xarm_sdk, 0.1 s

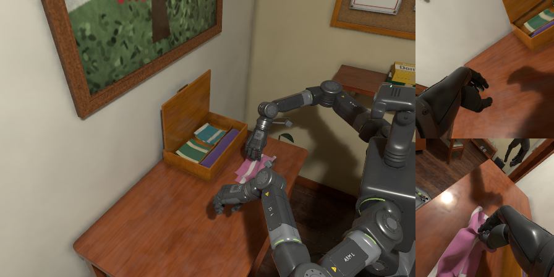R 513 -96 74, 0 0 -100, 1 100 0, 0, tips 14 35 124, 23 45 124, 4 46 125, -13 47 122, -28 49 109. L 489 270 154, 10 1 -99, -99 -14 -10, 23, tips 15 -28 124, 21 -66 125, 4 -66 125, -13 -67 122, -28 -68 109. Camera 237 894 982, 37 -69 -62, -88 -47 0
right.set_servo_cartesian([513.3, -95.8, 73.7, 179.8, -0.2, 179.5])
right.set_gripper_position(0)
right.move_thumb(14.4, 34.8, 123.5)
right.move_index(22.8, 45.5, 124.1)
right.move_middle(3.8, 45.9, 124.5)
right.move_ring(-12.7, 47.3, 121.8)
right.move_little(-27.9, 49.0, 109.3)
left.set_servo_cartesian([489.4, 270.3, 153.6, -174.0, -0.3, -82.1])
left.set_gripper_position(206)
left.move_thumb(15.3, -27.8, 124.5)
left.move_index(21.0, -66.0, 125.3)
left.move_middle(4.0, -66.1, 125.1)
left.move_ring(-12.7, -66.5, 121.6)
left.move_little(-27.7, -68.2, 109.0)

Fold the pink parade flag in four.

right.set_servo_cartesian([513.4, -95.8, 88.6, 179.9, -0.3, 179.5])
right.move_thumb(17.0, 53.5, 116.8)
right.move_index(19.9, 36.8, 119.8)
right.move_middle(4.7, 41.1, 121.8)
right.move_ring(-12.6, 48.0, 121.8)
right.move_little(-27.7, 49.7, 109.3)
left.set_servo_cartesian([489.4, 270.3, 153.5, -174.0, -0.3, -82.2])
left.move_thumb(15.4, -27.1, 124.4)
left.move_index(20.7, -65.1, 125.0)
left.move_middle(4.1, -66.9, 125.2)
left.move_ring(-12.3, -66.9, 122.1)
left.move_little(-27.6, -68.2, 109.0)
